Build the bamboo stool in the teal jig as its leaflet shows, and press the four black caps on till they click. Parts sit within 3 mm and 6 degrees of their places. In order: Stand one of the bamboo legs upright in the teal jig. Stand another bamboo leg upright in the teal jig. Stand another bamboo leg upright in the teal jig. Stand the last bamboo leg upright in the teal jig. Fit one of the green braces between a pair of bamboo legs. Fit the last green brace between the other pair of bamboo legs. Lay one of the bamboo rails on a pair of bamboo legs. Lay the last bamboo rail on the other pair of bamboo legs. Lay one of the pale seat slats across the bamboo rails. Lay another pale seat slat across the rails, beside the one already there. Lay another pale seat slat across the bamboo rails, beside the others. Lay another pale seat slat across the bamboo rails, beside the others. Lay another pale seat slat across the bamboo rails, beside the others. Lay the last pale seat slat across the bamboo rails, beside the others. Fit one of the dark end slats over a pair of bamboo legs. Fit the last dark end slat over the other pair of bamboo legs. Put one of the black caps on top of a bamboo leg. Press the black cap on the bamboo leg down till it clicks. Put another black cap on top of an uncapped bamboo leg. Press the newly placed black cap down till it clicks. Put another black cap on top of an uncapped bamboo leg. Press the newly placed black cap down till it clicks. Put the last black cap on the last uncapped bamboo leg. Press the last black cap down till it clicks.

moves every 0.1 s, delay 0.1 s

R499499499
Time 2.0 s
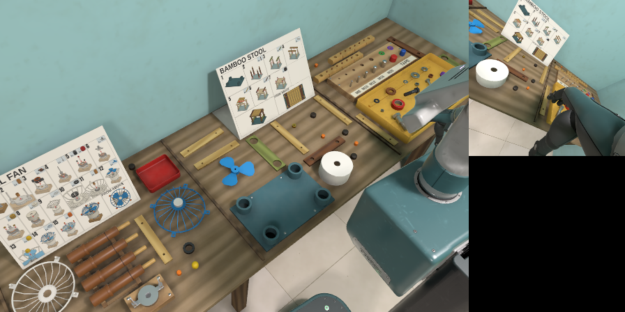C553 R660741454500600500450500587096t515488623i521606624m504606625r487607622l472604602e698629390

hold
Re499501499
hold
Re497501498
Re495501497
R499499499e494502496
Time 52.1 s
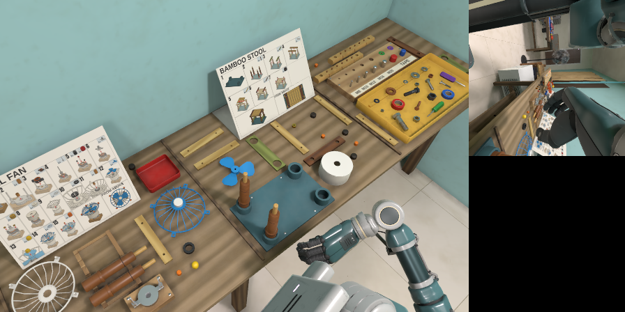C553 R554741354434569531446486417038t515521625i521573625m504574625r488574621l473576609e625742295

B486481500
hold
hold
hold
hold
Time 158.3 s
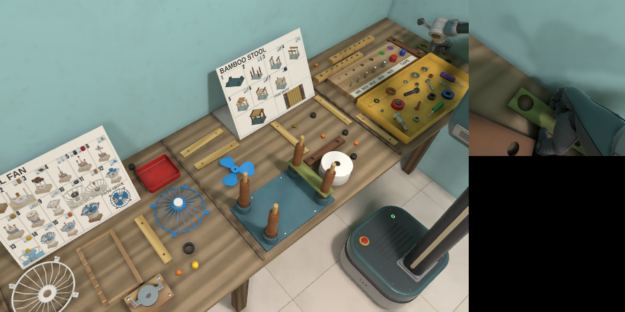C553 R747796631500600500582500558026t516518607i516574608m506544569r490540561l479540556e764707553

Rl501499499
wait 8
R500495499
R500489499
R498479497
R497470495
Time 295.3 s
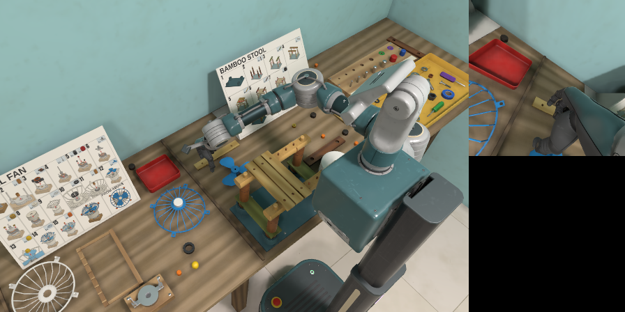C553 R477780455510598482452521585047t515504623i515589624m506543574r490540566l478539559e560705471

hold
hold
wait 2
R500504499
R500508499
R500513498
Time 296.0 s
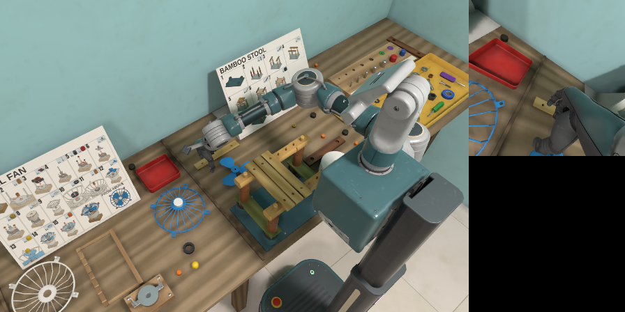C553 R477781455510598482452521585047t515504623i515589624m506543574r490540566l478539559e560706471

R500514498
R500512499
R501508500500501500500
hold
hold
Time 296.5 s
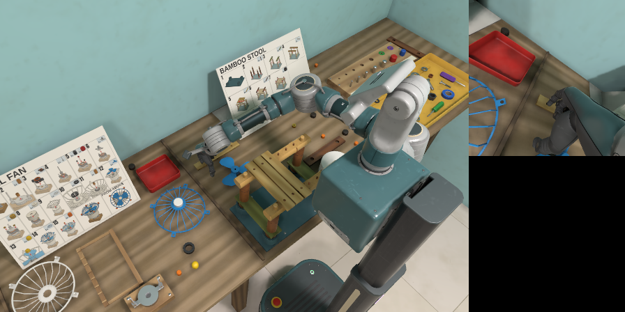C553 R477787455510598482453521586047t515504623i515589624m506543574r490540566l478539559e559710470

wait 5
R500501499
R500502499
R501504499
R501504499
R500505499
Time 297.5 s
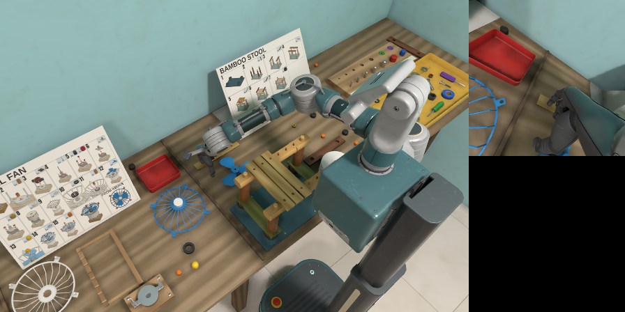C553 R477788455510598482453521586047t515504623i515589624m506543574r490540566l478539559e559710469

R500500499i500501500
hold
hold
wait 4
R499500499
R498501500
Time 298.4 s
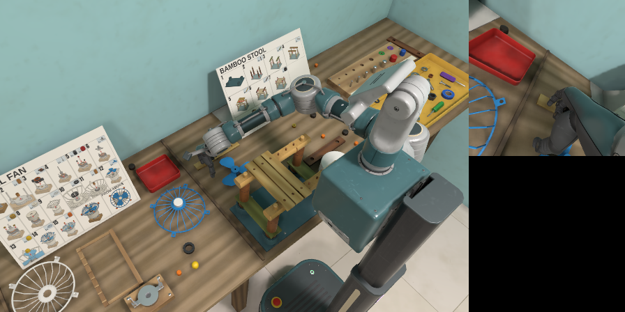C553 R477788455510598482453521586047t515504623i515589624m506543574r490540566l478539559e559711469

R495501501
R492501503
R489501505
R488501506i500503501
R488501506i501504501
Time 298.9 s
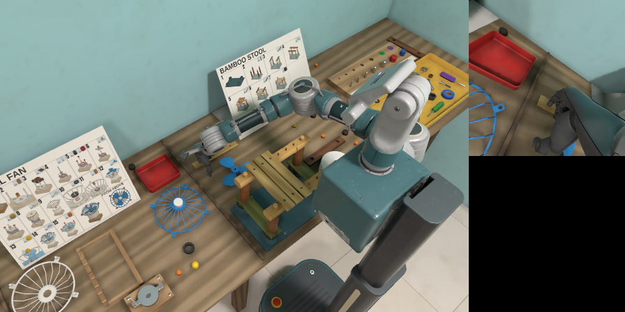C553 R474788457510598482453521586046t515504623i515587624m506543574r490540566l478539559e557711467

R489501505
R491501504i501506500
R494501502
Ri501506499
R499502499i501506499
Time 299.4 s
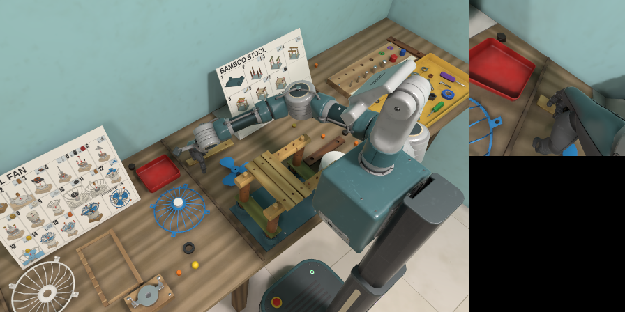C553 R469788460510598482453520586046t515504623i515587625m506543574r490540566l478539559e554712464

hold
hold
R501501499i501504500
R500499499500500500500t500501499i500499497
R500496500t500505493i500492488
R502491501t501511485i501486484e503501503
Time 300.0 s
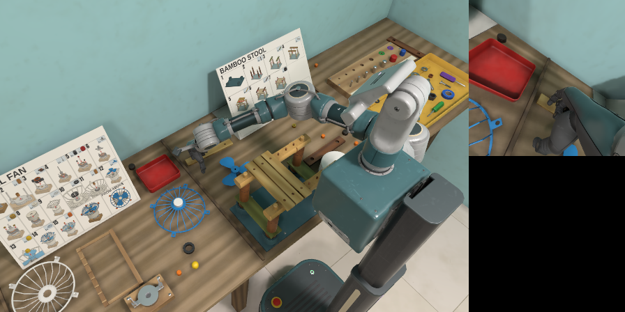C553 R469788460510598482453520586048t515504623i515591623m506543574r490540566l478539559e554712464

R507485507502500501500t501510485i501488487e512502510
R513484516505500503500t501511489
R519491527509500505500t500504496i500497499
R523498534511500506500t500504499i500497500
R520502529509500505500t500501500i500499500
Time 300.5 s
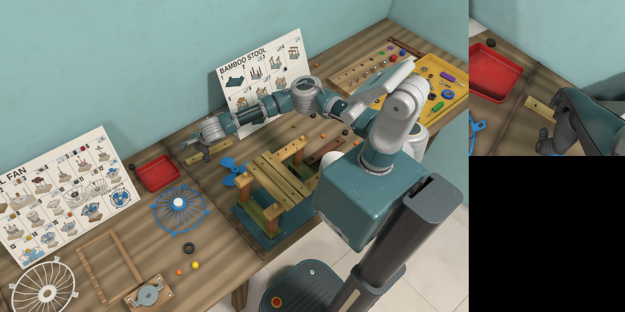C553 R473783468506599490452512587025t516519606i516575607m506543574r490540566l478539559e561711471

R513503519506500504500t501504499i501497499m500500498r500500498l500501499
R506502508504500502500t501500500i500499500m500500501r500500501l501500500
Rt500501500i500497500m500501500r500499500
Rt500499501i500500501m500500501r500500501
Rt500501500i500499500
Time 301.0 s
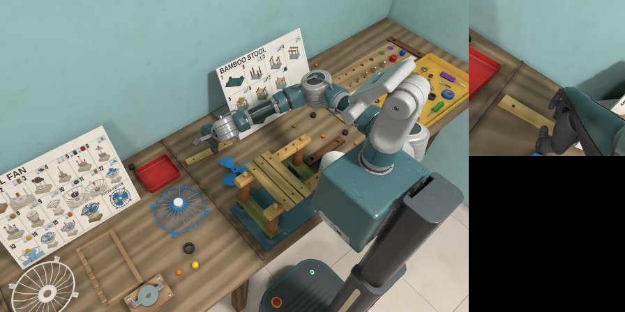C553 R479784478500600500452500588022t517521606i517572607m506543574r490540566l479539559e569711476

R500500499t500499500i500501500
R500506500500499500500t500500499e499500499
R499514501500497500500t500499500
R498522501500497500500
R499526501500497500500
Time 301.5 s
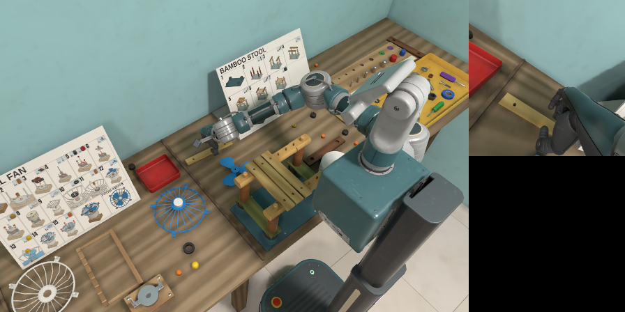C553 R479788478500600500450500586022t516521606i517572607m506543574r490540566l479539559e568712476

R500521500
R500513499
hold
hold
R500500499
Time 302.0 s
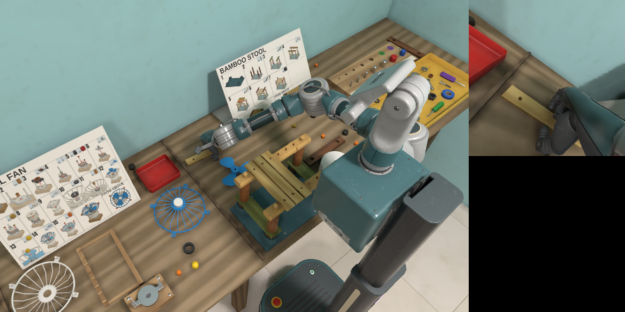C553 R479796479500600500448500585022t517521606i517572607m506543574r490540566l479539559e568718474

R500500499
hold
R500501499
R500503499
R500504498
R500504498
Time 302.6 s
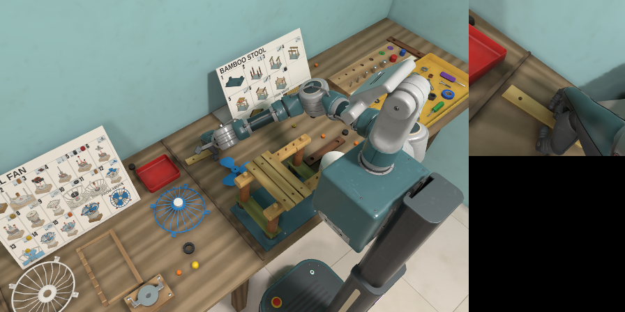C553 R479797479500600500448500585022t517521606i517572607m506543574r490540566l479539559e568718474

R500499499
Rt500501500
hold
hold
hold
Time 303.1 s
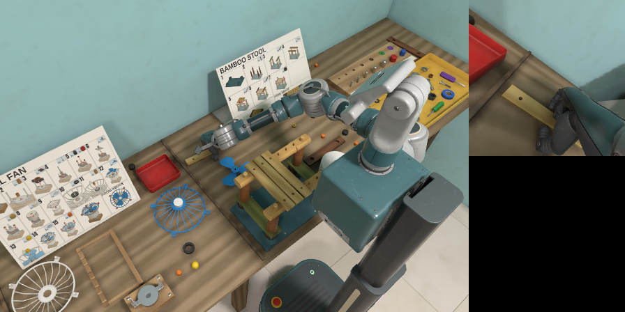C553 R479797479500600500448500585022t517521606i517573607m506543574r490540566l479539559e568718473

hold
R500499498t500503500i500497500
Rt501505500i501495500
hold
Ri500495500
Rt500498500i499500500
R500499499t499499499i500498499r500500499
Rt500503499i501496498m500500497r500500497l500500498
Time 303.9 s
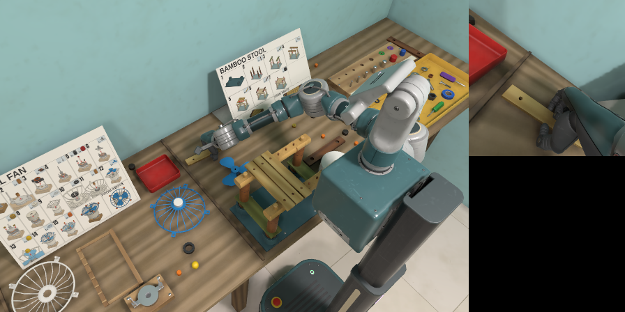C553 R479797479500600500448500585016t517525606i517568608m506543574r490540566l479539559e568718473

Rt500505499i501494498
Rl501500498
Rr500500499l501500498
hold
hold
Rl501499498
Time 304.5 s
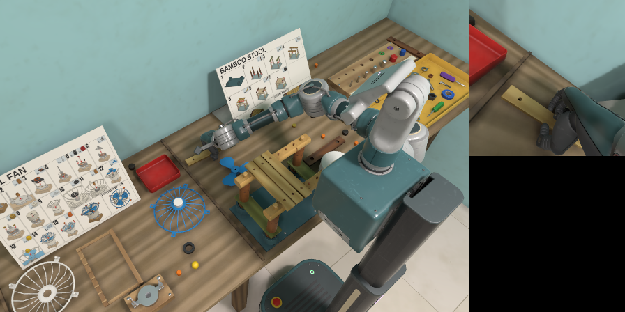C553 R479796479500600500448500585014t517526606i517567607m506543571r490540563l480538555e568718473

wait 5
R500496499
R500491499
R500480499
R500469498
R500458499500499500500e504476509
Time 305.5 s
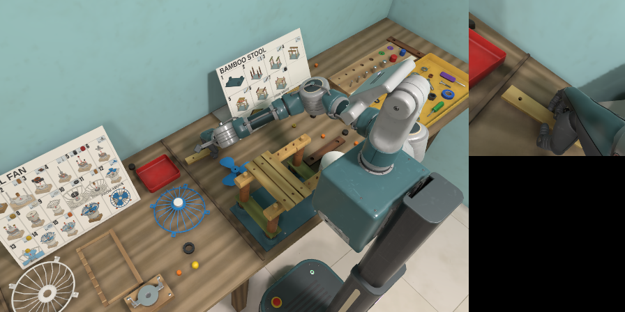C553 R479792479500600500448500585014t517526607i517567607m506543571r490540563l480538555e569716475

R501451499e506472510
R504450498500496500500e509472511
R507454496500493500500e515475512
R511460494500488501500e520479513
R514465493500485502500e525480514
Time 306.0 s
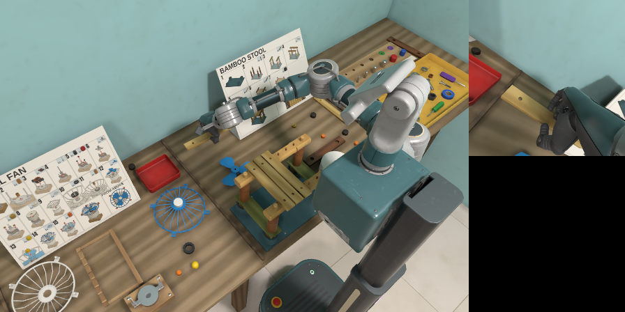C553 R480768478499600500443499582014t517526607i517567607m506543571r490540563l480538555e573703480

R517468492501483502500
R518470491500481502500
R517471492500480502500
R517471492500480502500
R518471491500481502500
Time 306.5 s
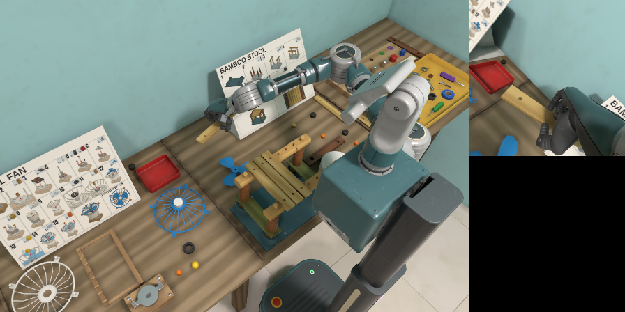C553 R489751475495600500420496560014t517526607i517567607m506543571r490540563l480538555e589693487

R519471491500481502500
R520475491500481502500e529487504
R522479490500481502500
R526484488500481502500
R528488487500480502500
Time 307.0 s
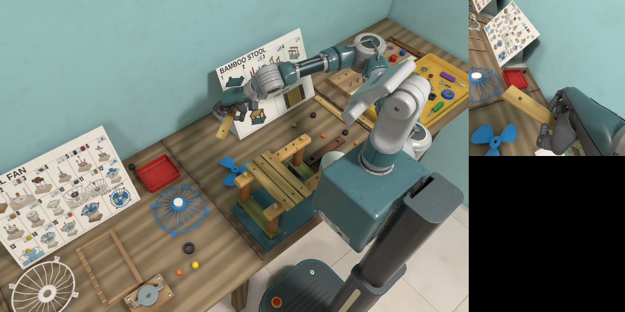C553 R501736469491600498403492524014t517526607i517567607m506543571r490540563l480538555e609687490

R530491487500480502500
R531494487500481502500
R532495486500481502500
R531494485500481502500
R531494486500481501500
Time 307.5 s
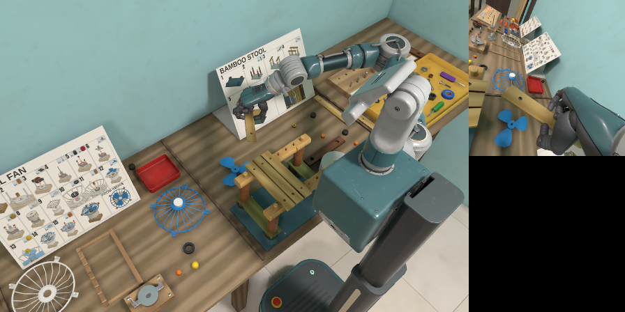C553 R516732463488599495401488492014t517526607i517567607m506543571r490540563l480538555e624688490

R531495486500481501500e529505495
R528496487500482501500e525503494
R523496489500485501500
R517497491500489501500
R510497494500493500500
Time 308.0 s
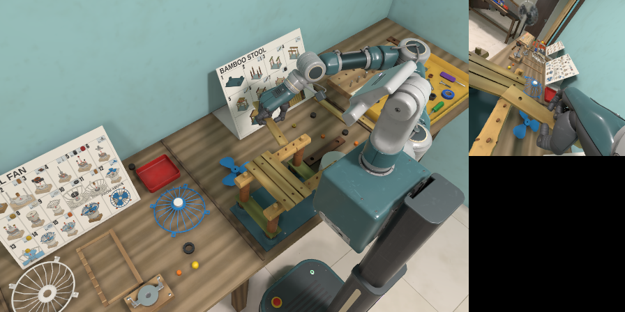C553 R531730457486599492410484460014t517526607i517567607m506543571r490540563l480538555e638690487

R505500497
R501500498
hold
hold
hold
B499500500
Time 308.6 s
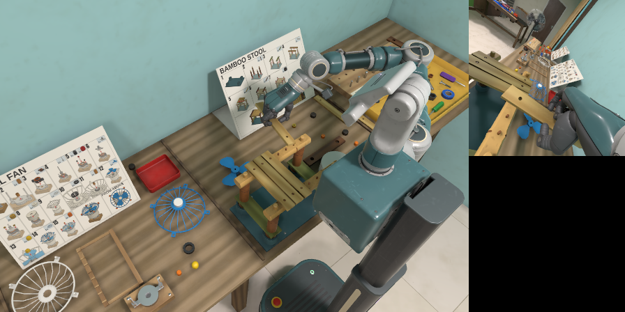C553 R534729455487599491412484455014t517526607i517567607m506543571r490540563l480538555e640691487

B492504500
B479510499
B464516499
B454520499
B450522499
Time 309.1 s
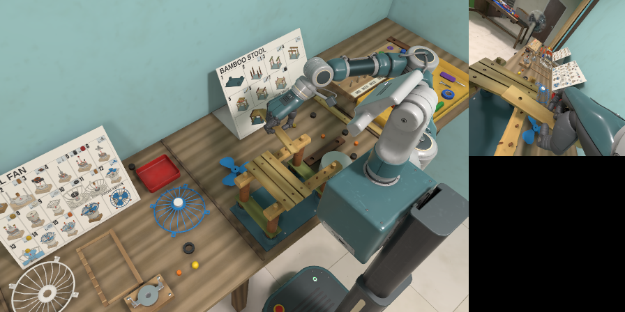C553 R538729441487599491412484455014t517526607i517567607m506543571r490540563l480538555e643691473

B454521499
B463517499
B477511500
B491504500
hold
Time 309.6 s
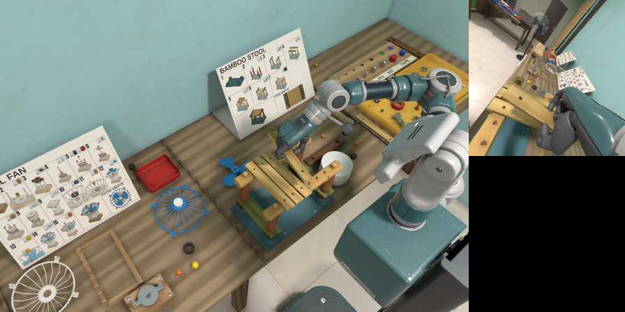C553 R542729422487599491412484455014t517526607i517567607m506543571r490540563l480538555e648691454

hold
hold
hold
hold
hold
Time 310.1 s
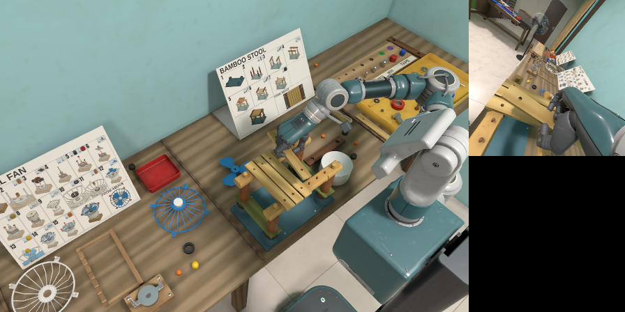C553 R542729424487599491412484455014t517526607i517567607m506543571r490540563l480538555e648691455

hold
R500500499
R502502497500498500500
R505504496500496501500
R509509496500493501500
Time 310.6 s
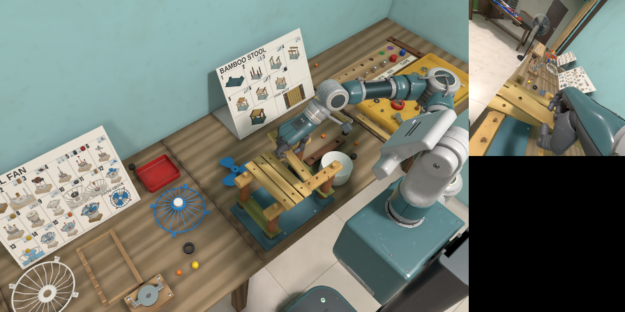C553 R543730423487599491413484453014t517526607i517567607m506543571r490540563l480538555e648691455

R512514495501491501500
R511517495501492501500
R509517495500493501500
R505514497500495500500
R502510499
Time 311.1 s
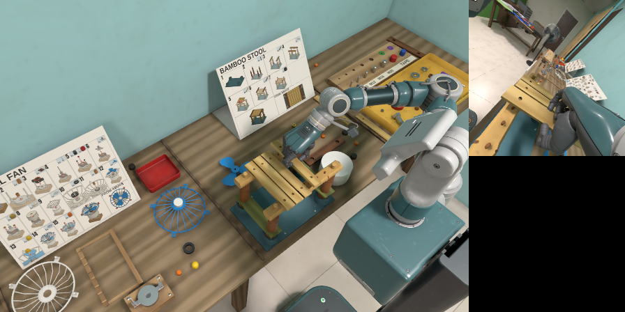C553 R548737422486598489421482442014t517526607i517567607m506543571r490540563l480538555e652696453

R500505498
R500501498
hold
hold
R499501499
R499503499499499500500
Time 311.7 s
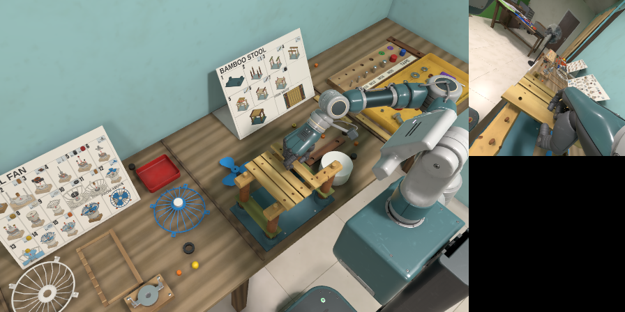C553 R548739422486599489421483441014t517526607i517567607m506543571r490540563l480538555e652697453

R499505499499499499500
R498505499
R498505499500499499500
R499505499
R500505499500500500500
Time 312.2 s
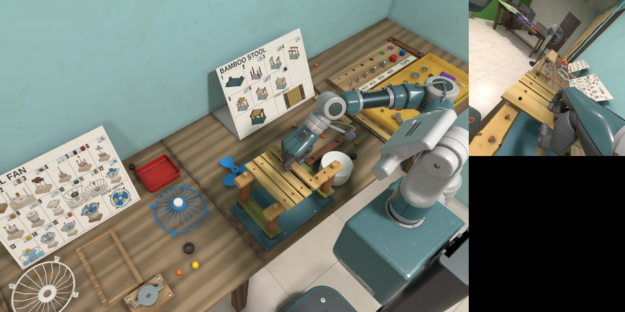C553 R548742422488599488422483440014t517526607i517567607m506543571r490540563l480538555e651698454

R500505498
R500505498
R500505498
R500499499i501497499l499500500
hold
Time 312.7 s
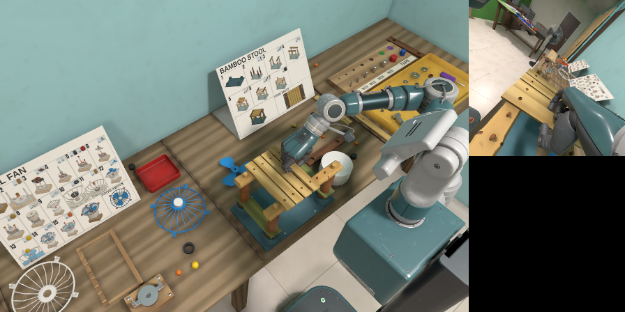C553 R548744422488598488422483440014t517526606i517567607m506543571r490540563l480538555e651699454

hold
Ri500496499
hold
hold
Rt500502499i501497499
Rt500501500i500499500
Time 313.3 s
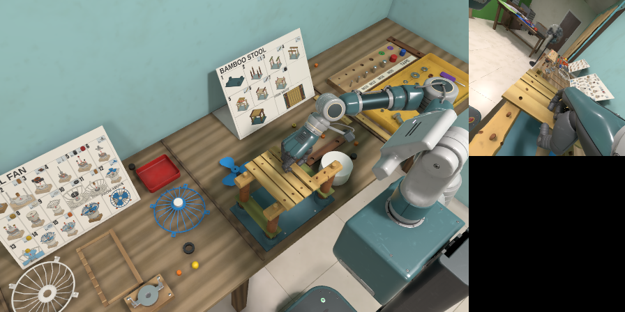C553 R548744422488599488422483440014t517526606i517567607m506543571r490540563l479538555e651699454

Rt500499500i500501500
Rt500498500i500502500
Rt500497500i500502500
Rt500497500i500503500
hold
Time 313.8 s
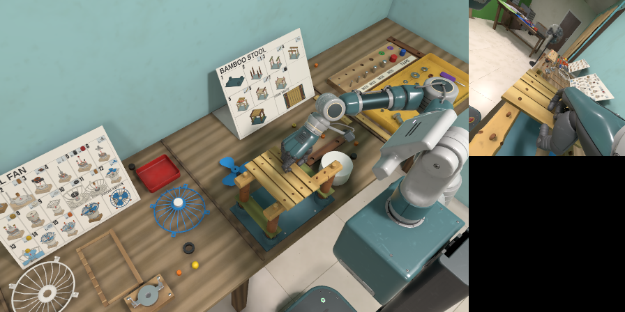C553 R548744422488599488422483440017t517524607i517569607m506543571r490540563l479538555e651699454

hold
hold
hold
R499495499t499496500i499504500m500500501r500500501l500500501
R500490499t498491504i498509504m500500502r500500502l500500502
R502482502500501500500t498487511i498514512l501500502
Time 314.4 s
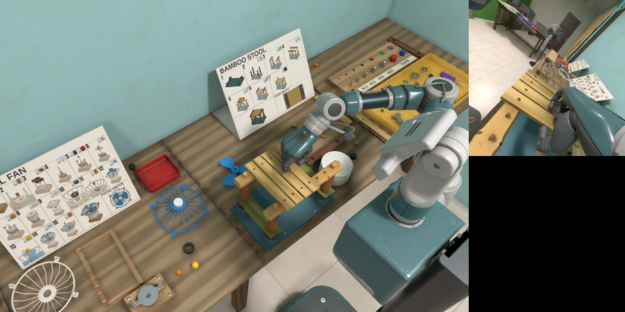C553 R548742422488599488422483440026t516518607i516575608m506543572r490540564l478538556e651698454

R506476507500502499500t499486516i499511515m500500502r500500502l501500502
R511474516501505499500
R517478525501507498500i500504505
R523485535501509498500l500501501
R527493541501511498500
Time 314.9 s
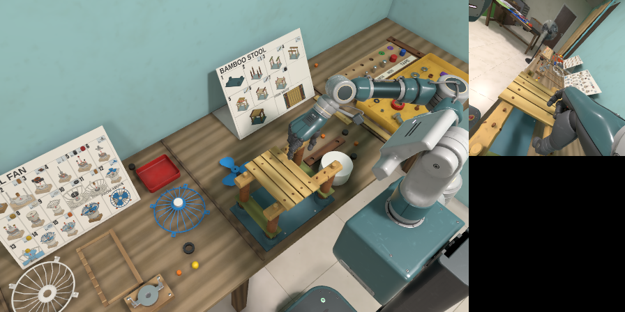C553 R555730434489599490416485448047t515504624i515589624m506543574r490540566l479538558e659695450

R529498544501511497500e527497485
R529500545501511497500l500500501
R528500545501511497500l500500501
R529500545501511497500
R529499545502511497500l500501501
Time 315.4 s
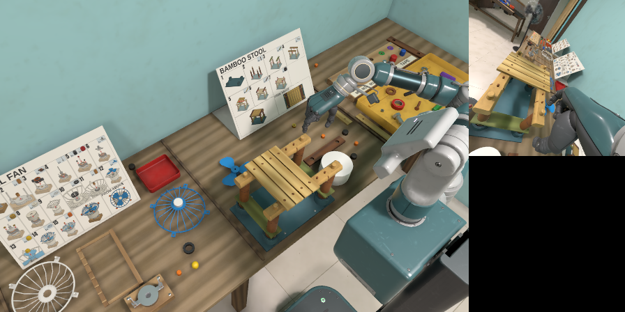C553 R570730456491599493407489465047t515505624i515589624m506543574r490540566l479538559e670694444

R529500545502512497500
R529499545502512497500
R529499545502511497500
R529499545502511497500
R529500545501512497500
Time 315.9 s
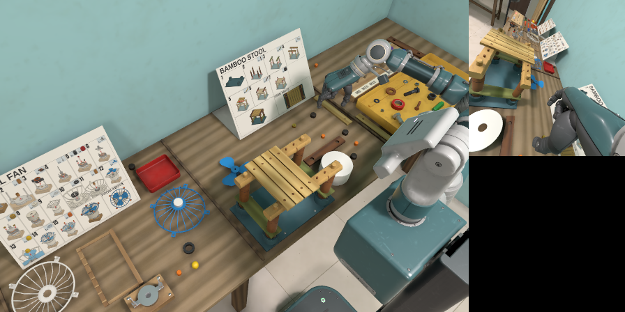C553 R586730481495600497401494485047t515504623i515589624m506543574r490540566l479539560e675694440

R529499544501512498500
R529499544502511498500
R527500542502512497500
R523501537501512497500
R518502528501514498500
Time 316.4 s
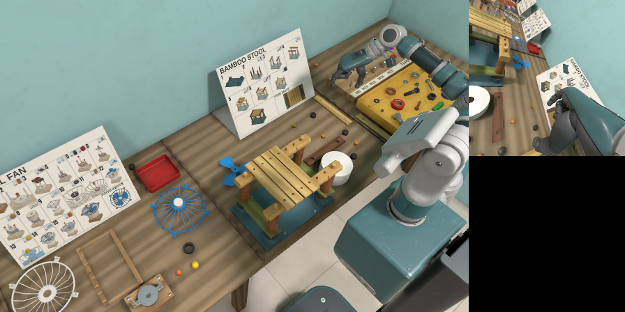C553 R602730506499600499400499508047t515504623i515589624m506543574r490540566l479539560e673695442

R512504519500516498500
R507506509499517499500
R502507503499518499500
R500508500499519499500
R500508499499519499500
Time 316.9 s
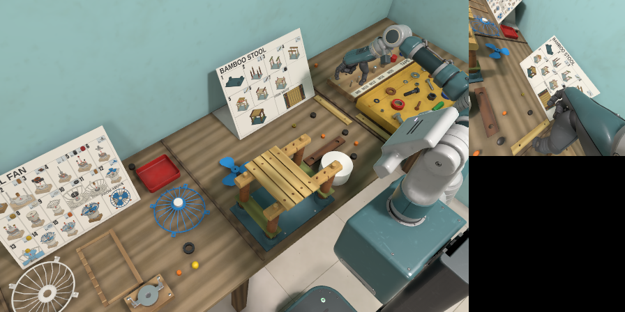C553 R607734514500600497407502538047t515504623i515589624m506543574r490540566l479539560e674695441

R500508499498519500500
R500508499498519500500
R500509499499519500500
R500508499499519499500
R501508499498519499500
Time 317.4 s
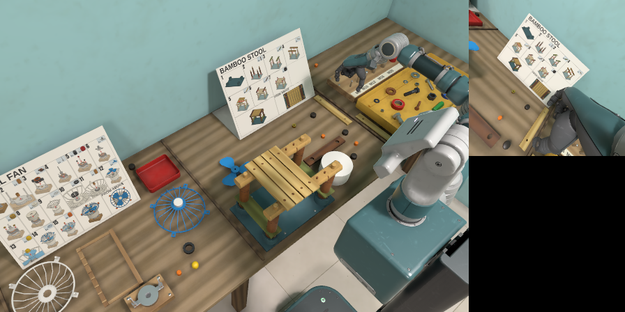C553 R607739514499600493426504568047t515504623i515589624m506543574r490540566l479539560e677695438

R500508499498519500500
R500509500498519500500
R500508499498519500500
R500508499498519499500
R500508499499519499500
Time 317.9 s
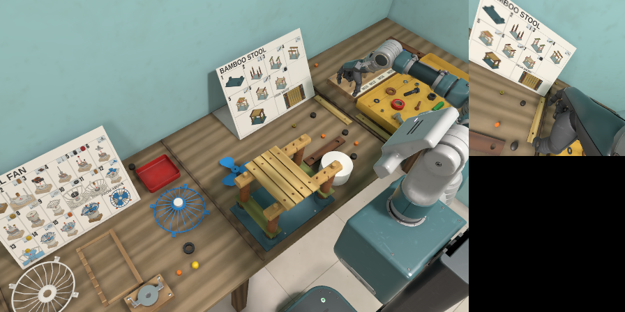C553 R607744514497599490455508589047t515504623i515589624m506543574r490540566l479539560e677696438

R500508499499519500500
R501508499498519500500
R501509500498519500500
R500509500498519499500
R500508499498519499500
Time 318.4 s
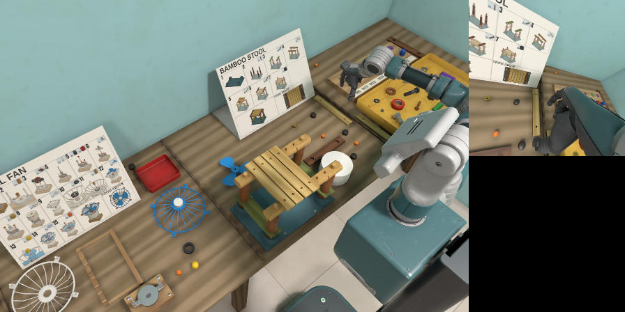C553 R608749515493599488489511599047t515504623i515589624m506543574r490540566l479539560e676697439

R500508499498519499500
R500509499498519500500
R501509499498519500500
R501508499498519499500
R501508499498519499500
